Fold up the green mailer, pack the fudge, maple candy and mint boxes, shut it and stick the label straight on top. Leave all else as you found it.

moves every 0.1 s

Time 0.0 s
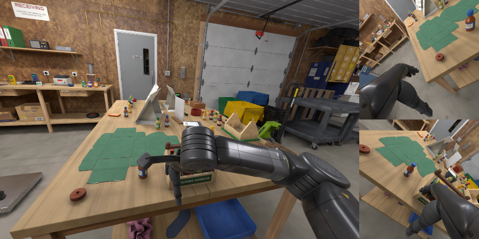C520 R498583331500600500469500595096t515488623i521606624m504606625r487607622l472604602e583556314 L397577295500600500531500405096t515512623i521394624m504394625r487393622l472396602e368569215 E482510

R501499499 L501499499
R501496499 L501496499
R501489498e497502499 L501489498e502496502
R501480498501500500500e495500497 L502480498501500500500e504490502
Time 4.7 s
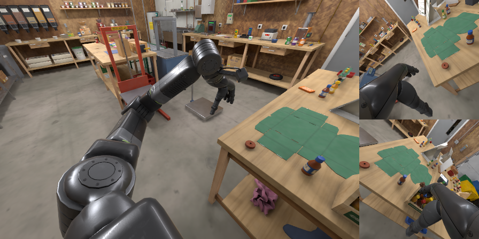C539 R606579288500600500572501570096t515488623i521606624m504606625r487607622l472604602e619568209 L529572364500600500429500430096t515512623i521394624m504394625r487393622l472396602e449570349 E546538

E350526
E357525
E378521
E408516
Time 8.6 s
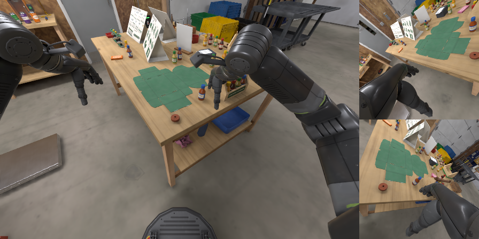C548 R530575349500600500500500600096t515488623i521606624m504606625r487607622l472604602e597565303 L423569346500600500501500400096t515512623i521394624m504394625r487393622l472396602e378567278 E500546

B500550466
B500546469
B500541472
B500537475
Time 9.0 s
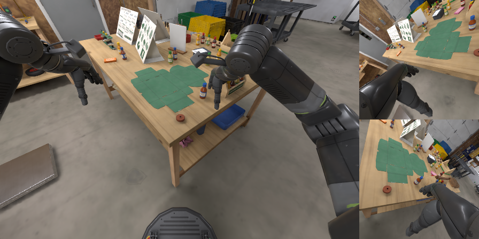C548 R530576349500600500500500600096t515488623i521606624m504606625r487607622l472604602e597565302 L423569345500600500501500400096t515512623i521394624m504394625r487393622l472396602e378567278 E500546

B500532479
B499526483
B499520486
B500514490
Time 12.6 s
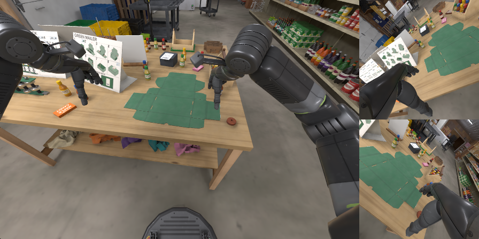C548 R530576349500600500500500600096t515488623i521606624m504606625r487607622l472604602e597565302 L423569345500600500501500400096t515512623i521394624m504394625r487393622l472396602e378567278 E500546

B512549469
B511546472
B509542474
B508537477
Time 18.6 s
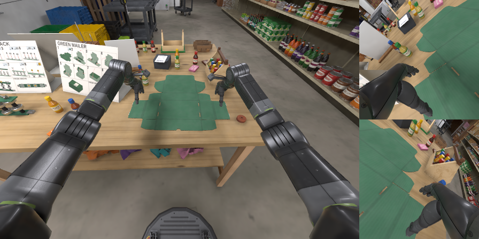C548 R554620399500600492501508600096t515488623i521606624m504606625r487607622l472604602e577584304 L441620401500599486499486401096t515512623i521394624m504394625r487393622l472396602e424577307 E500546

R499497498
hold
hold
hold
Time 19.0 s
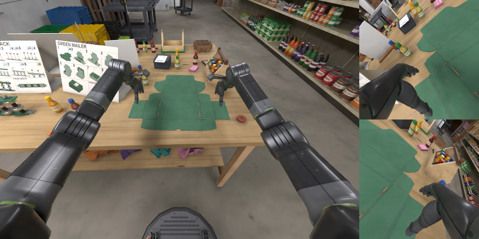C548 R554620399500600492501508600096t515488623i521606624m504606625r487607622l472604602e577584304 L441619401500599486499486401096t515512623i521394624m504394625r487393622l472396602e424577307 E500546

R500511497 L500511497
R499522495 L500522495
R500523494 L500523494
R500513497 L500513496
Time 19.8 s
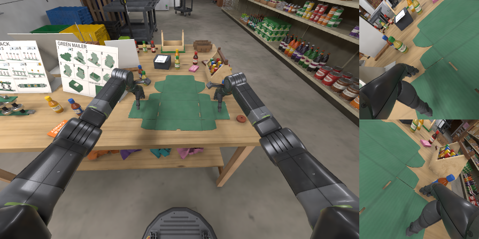C548 R554629397500600492501508600096t515488623i521606624m504607625r487607622l472604602e577589302 L441628400500599487499487401096t515512623i521394624m504394625r487393622l472396602e424582305 E500546

R500502499
hold
hold
R500501492 L500501491
R500501484 L500501483
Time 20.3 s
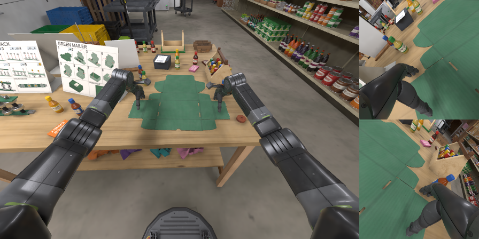C548 R554629397500600493501507600096t515488623i521606624m504608625r487607622l472604602e577590302 L441628399500599487499487401096t515512623i521394624m504392625r487393622l472396602e423583305 E500546

R501500475 L500501473
R501500470m500497501 L500501467e474518481
R501500468498499500500m500496501 L500500464499499500500m500503501
R501500468 L500500464m500504501
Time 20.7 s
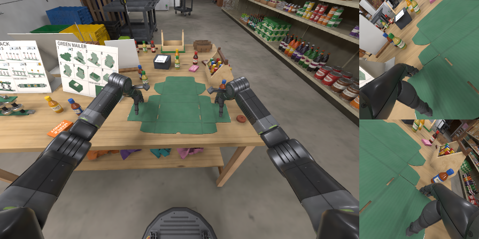C548 R554629387500600493501507600096t515488623i521606624m504608625r487607622l472604602e584596295 L441628388500599488499488401096t515512623i521394624m504392625r487393622l472396602e413591297 E500546

R501501467 L500501464498499500500
R501501468499499501500m500497501 L500501464
R501501468 L501500464498499500500m500503501
R502501468i500499500m500497501e518506482 L501501464
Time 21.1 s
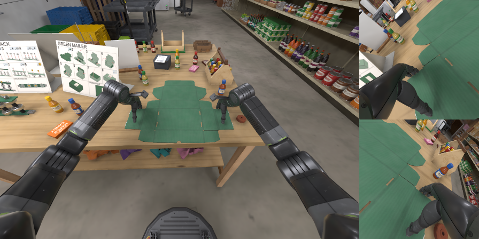C548 R554629375500600493499507600096t515488623i521606624m504607625r487607622l472604602e591601287 L441628375500599488500488401096t515512623i521394624m504393625r487393622l472396602e405596289 E500546

R501501468498499500500 L501501465
R501501468 L500501464499499500500
R501501468m500497501 L500501464m501503501
R501501468m500496501 L501501464498499500500
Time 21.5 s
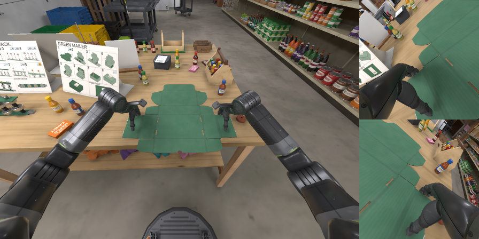C548 R555629363500600493498507600096t515488623i521605624m504607625r487607622l472604602e598603280 L442629361500599488502488401096t515512623i521394624m504393625r487393622l472396602e399600281 E500546

R501501468498499500500 L501501465
R501501468m500496500 L501501465
R501501468499499500500 L500501464498499500500
R501501470499499500500 L501501466m499503500
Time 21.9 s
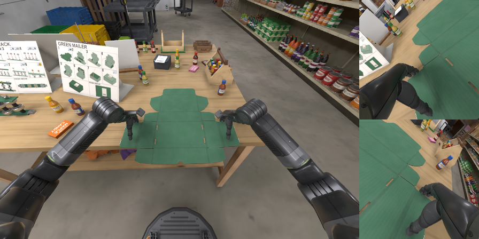C548 R555629351500600493497507600096t515488623i521605624m504605625r487607622l472604602e603605272 L442628348500599488503488401096t515512623i521394624m505393626r487393622l472396602e393602273 E500546

R501501479 L501501477
L500501489
R500501498m501498501
hold
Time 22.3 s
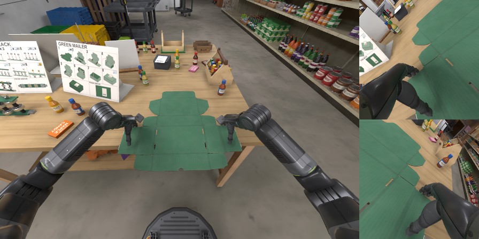C548 R555629347500600493497507600096t515488623i521605624m504605625r487607622l472604602e606605269 L442629343500599487503487401096t515512623i521394624m504395625r487393622l472396602e391602270 E500546

Rm500499501
R499494501 L500490503499499499500m500501501
R498483505499499500500 L500471510498498497500
R492477505499495500500m500501500 L499461518496496491500m500500501
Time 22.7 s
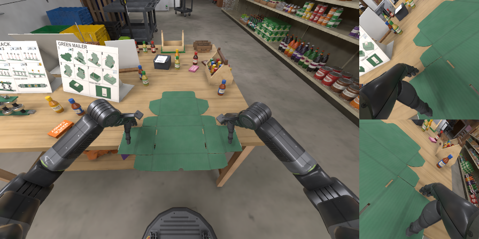C548 R555627347500600492496508600096t515488623i521605624m504604626r487607622l472604602e605604271 L442624344502599486504486401096t515512623i521394624m504396626r487393622l472396602e392601273 E500546

R484481501500490500500 L497468522492494484500m500498499
R477490494501485501500m500502499 L496480523490491478500
R474496491502483501500 L496487522489490476500
R473498489502483501500 L496491521489490476500
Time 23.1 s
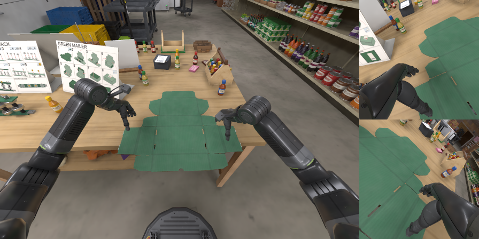C548 R547622346501600493479507598096t515488623i521605624m504606625r487607622l472604602e604603274 L442615353529592476509472404096t515512623i521394624m504394625r487393622l472396602e396599279 E500546

R473499488501483501500 L497492520489490476500
R474499489501483501500 L497493520489489476500
R473500489502483501500 L497493520489489477500
R473500489502483501500 L497494519489489476500
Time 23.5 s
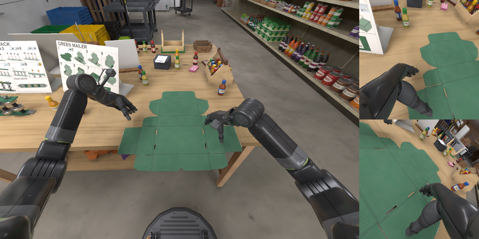C548 R537622342501600495457505590096t515488623i521605624m504606625r487607622l472604602e601604275 L442611361561573469510454412096t515512623i521394624m504394625r487393622l472396602e400598284 E500546

R474500489501483501500 L498494519490490476500
R474500489501483501500 L498494519489489476500
R473500489501482501500 L498494519489489476500
R473500489502482501500 L498494519489489477500
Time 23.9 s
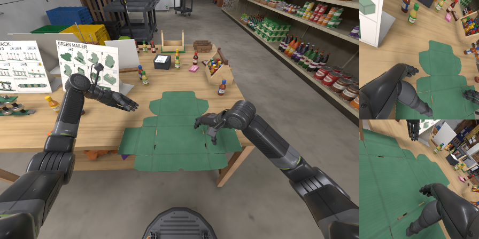C548 R526623338501600497436503577096t515488623i521605624m504606625r487607622l472604602e598605278 L442608369585543471504439421096t515512623i521394624m504394625r487393622l472396602e405597288 E500546

R474499489502483502500 L499495518489490477500
R474500489501483502500 L500494518489490477500
R474499489501483501500 L500495518489489476500
R479499491501487501500 L500495514492491481500
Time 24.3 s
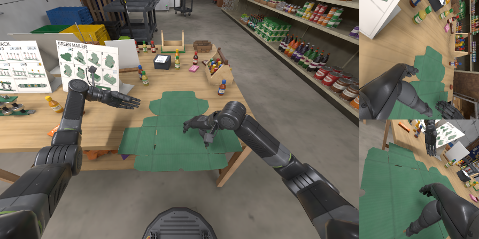C548 R515623334500600499420501560096t515488623i521605624m504606625r487607622l472604602e594605281 L442605377598508480492428431096t515512623i521394624m504394625r487393622l472396602e410595293 E500546

R490499495501493501500 L500497507496495490500
hold
R501499498500500500500
R501499499
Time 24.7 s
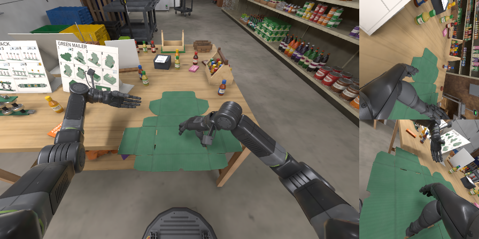C548 R512623333500600500416500554096t515488623i521605624m504606625r487607622l472604602e593606281 L442604379599499484488427433096t515512623i521394624m504394625r487393622l472396602e411595294 E500546

hold
hold
hold
R502499499
L501498498
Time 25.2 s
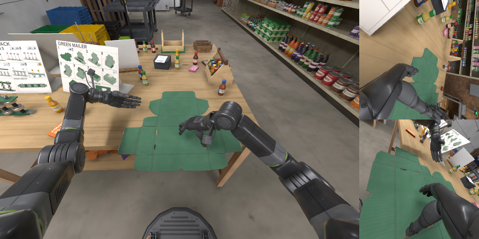C548 R513623333500600500416500555096t515488623i521605624m504606625r487607622l472604602e593606281 L442604379599499484488427433096t515512623i521394624m504394625r487393622l472396602e411595294 E500546

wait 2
L501499499
hold
R501500499
R501504499
R501508499
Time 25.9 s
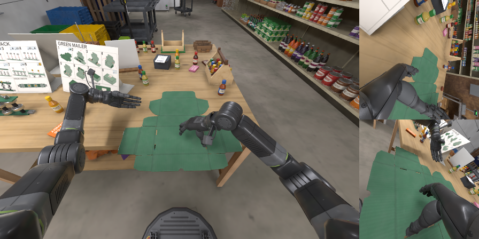C548 R513624333500600500416500555096t515488623i521605624m504606625r487607622l472604602e593606281 L442604379599499484488427433096t515512623i521394624m504394625r487393622l472396602e411595294 E500546

R500511499
R500511499
R500511499
R500510499501500500500
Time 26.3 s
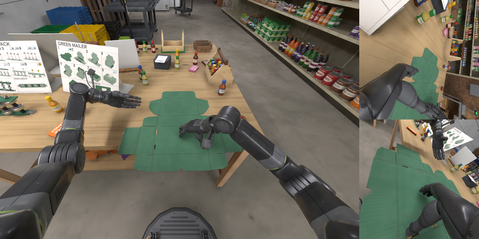C548 R513628333500600500416500555096t515488623i521605624m504606625r487607622l472604602e593607279 L442604379599499484488426433096t515512623i521394624m504394625r487393622l472396602e411595294 E500546

R501507498507500500500
R501503496513500501500
R501501494517500502500
R501501494518500502500
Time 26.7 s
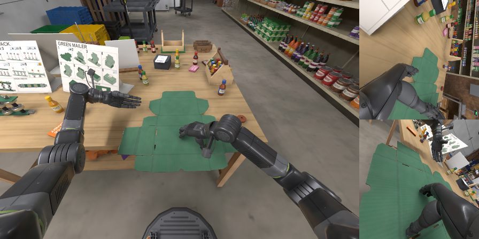C548 R513630332499599514416491554096t515487623i521605624m504606625r487607622l472604602e596610274 L442604379599499484488427433096t515512623i521394624m504394625r487393622l472396602e411595294 E500546

R501502494518500501500
R501503495518500501500
R501503495518500501500
R501502495517499502500 L504499499
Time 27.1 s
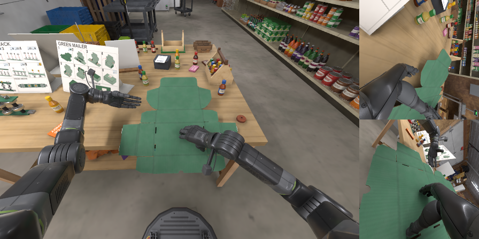C548 R513630332497593537417477550096t514487623i521605624m504606625r487607622l472604602e599613265 L442604379599499484488427433096t515512623i521394624m504394625r487393622l472396602e411595294 E500546

R501501497511499501500t501501500 L521500500499500500500
R501501499505500501500 L541501501498500500500
R501500500 L553501501
R501500500499500500500t502501501 L551501501498500500500
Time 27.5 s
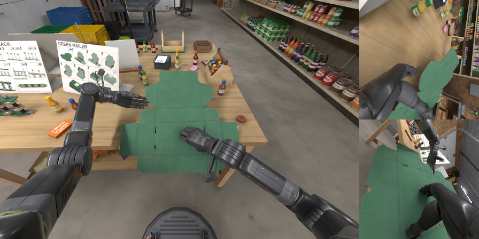C548 R513631331496589546417472547096t514487622i521605624m504606625r487607622l472604602e600614260 L455605380599499484488425435096t515512623i521394624m504394625r487393622l472396602e417599294 E500546

R501499502493500500500 L533500500
R500499503487500499500 L514500500
R500499504483500499500t501501500
R499500504482501498500
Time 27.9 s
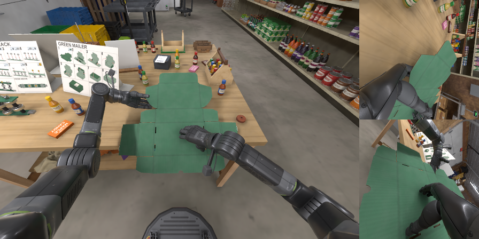C548 R513630332497594533416480551096t516488623i521605624m504606625r487607622l472604602e599612267 L463605380599499484488424436096t515512623i521394624m504394625r487393622l472396602e421601294 E500546

R500500504481501497500 L500498499
R500501504481501497500m500500501
R500502504480500497500t499499500
R500504504481500497500
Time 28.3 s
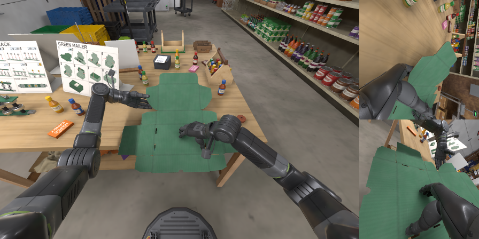C548 R513629333500600510416494554096t516488623i521605624m504606624r487607622l472604602e595609276 L463605380599498484488424436096t515512623i521393624m504394625r487393622l472396602e421601294 E500546

R500505502487500497500
Li501502501
hold
Rm500502501 Li501503501
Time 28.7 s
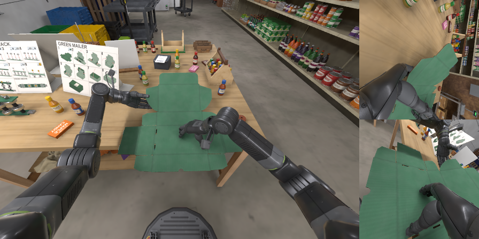C548 R512629333500600501416500554096t515488623i521605624m504605625r487607622l472604602e593607279 L463605380599498484488424436096t515512623i521393624m504394625r487393622l472396602e421601294 E500546

Rm500502502
hold
hold
hold
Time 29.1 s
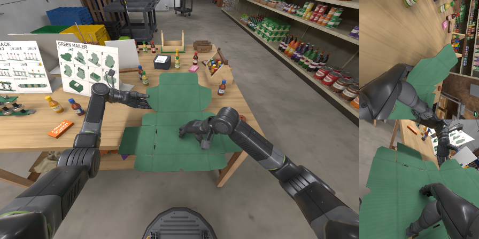C548 R512629333500600501416500554096t515488623i521605624m504605626r487607622l472604602e593607280 L463605380599498484488424436096t515512623i521394624m504394625r487393622l472396602e421601294 E500546

Rm500503500 L500491489509500500500i501503501e492511488
L501483479517500501500e489522476
L501480470521500501500e490528470
L501481469521500501500
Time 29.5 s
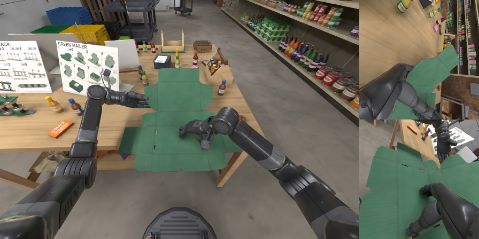C548 R512629333500600500416500554096t515488623i521605624m504606626r487607622l472604602e593607279 L463600373599503484489437423096t515512623i521394624m504394625r487393622l472396602e418608286 E500546

Rm500503500 L501485468521501500500
L501487468521501500500
Rm500503500 L501491466521501500500
L501493465521500500500
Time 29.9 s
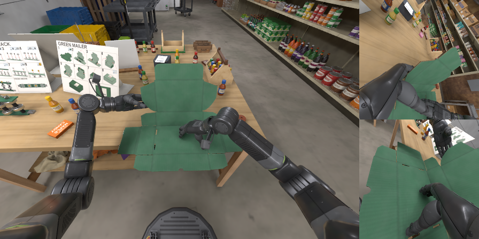C548 R513629333501600500416500554096t515488623i521605624m504606625r487607622l472604602e593607279 L464596361599508485490461408096t515512623i521394624m504393625r487393622l472396602e416617274 E500546

L501497465520500500500
L501500464521501500500i500503501
R500504499498500498500 L502504461521501500500i500504501
L502507459521501500500i500505501
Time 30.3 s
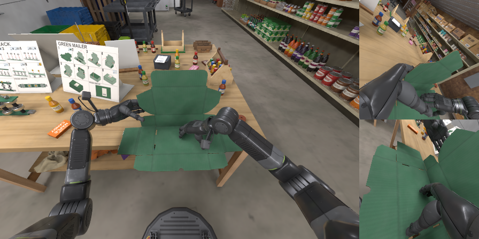C548 R513630333501600500416501554096t515488623i521605624m504606625r487607622l472604602e593607280 L464596347599513488490489401096t515512623i521396624m504393625r487393622l472396602e418625259 E500546

L502511457520500500500i500505501
L502514458519501500500i500504501
L501511471513501500500i500504501
Rm499502500 L501504490505501500500i500504501
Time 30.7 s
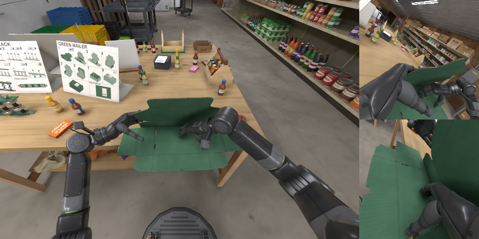C548 R512630333501600500416501554096t515488623i521605624m504607625r487607622l472604602e593607280 L465601332598516492490513401096t515512623i521400625m504393625r487392621l472395602e422630242 E500546

L500495515494500500500i500503501e498497517
L500489532486500500500i500501501e492492537
L498488539482500500500
Rm499501500 L498490539481501499500i499497499
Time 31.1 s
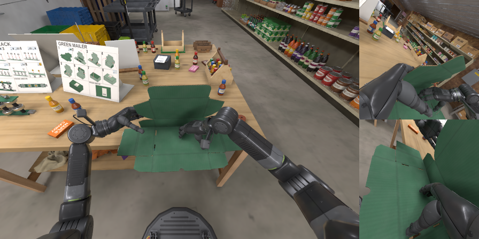C548 R512629333501600500416501554096t515488623i521605624m504607625r487607622l472604602e593607280 L464597341598514490490500401096t515512623i521401626m504393625r487393622l472395602e420628252 E500546

R501504500m499501500 L496493537481500499500i499496498
L495495534481500500500
Rm499500501 L493498531482499500500
L489499530482499500500
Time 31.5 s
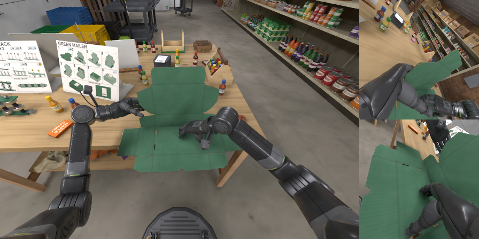C548 R512629333501600499416501554096t515488623i521605624m504607625r487607622l472604602e593607280 L463595354599510486489474404096t515512623i520397624m504393625r487393622l472395602e416620267 E500546

L480502529482499500500i500502501
L471504528482500500500i500503501
L462506528482500500500
Rm498500501 L460507525484500500500i501498500
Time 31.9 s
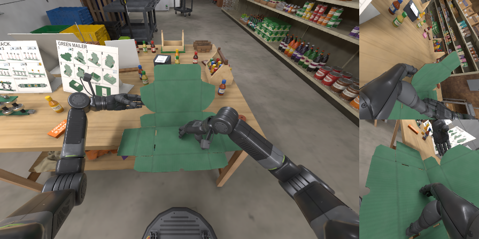C548 R512629333501600500416501554096t515488623i521605624m504607625r487607622l472604602e593607280 L452597365599505484488451414096t515512623i520399625m504393625r487393622l472395602e411611278 E500546

L473504515490499500500i501496499
L489501506i500496499
hold
Li500497499
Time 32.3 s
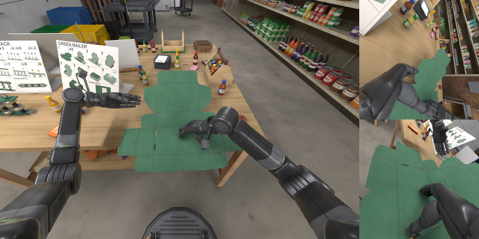C548 R512629333501600500416501554096t515488623i521605624m504606626r487607622l472604602e593607280 L445598369599503484489444418096t515512623i521396625m504393625r487393622l472395602e408606282 E500546

hold
hold
Rm499500500
L501500501
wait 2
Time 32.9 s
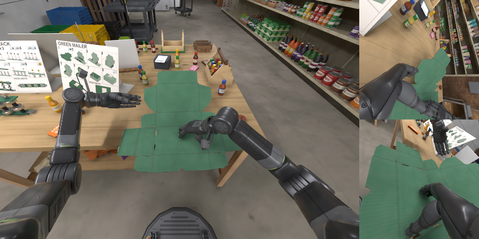C548 R512629333501600500416501554096t515488623i521605624m504607625r487607622l472604602e593607280 L445598370599504484489444418096t515512623i521394624m504393625r487393622l472395602e408606283 E500546

hold
hold
hold
hold
hold
Rm498499501
hold
hold
hold
hold
hold
hold
hold
hold
Rm499499501
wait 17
R511488497493505500500 L494498484503503503500
R521474494488509503500 L490497469506507506500
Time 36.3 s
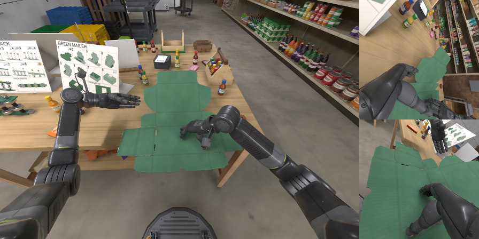C548 R515627332500600494418504557096t515488623i521605624m503606626r487607622l472604602e593607279 L444598366598506482488445417096t515512623i521394624m504393625r487393622l472395602e408606281 E500546

R531468491483514507500i500501500m500499500 L493498467511511510500
R537475487480516509500m501500499 L504500476514515513500
R542481486478518510500m501501499 L511502483516516515500
R543483487478518510500i500499500 L513503486516517516500
